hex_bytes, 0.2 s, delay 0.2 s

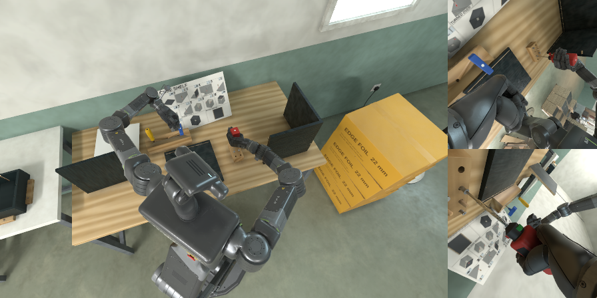R 27 1066 753, -31 -2 95, -95 7 -31, 0, tips 18 38 119, 21 50 121, 5 43 119, -11 47 119, -28 62 109. L -259 1002 736, 47 3 -88, -42 -87 -26, 0, tips 21 -44 80, 17 -47 124, 6 -44 74, -10 -40 66, -22 -38 60. Base. Camera 2033, -1 86 51, 100 2 0

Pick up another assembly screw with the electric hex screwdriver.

7437F08077E17E97F8FFF8008008008008008008008008008008008008008008008037FA7FB800800800FFF800800800800800800800800800800800800800800800800800800
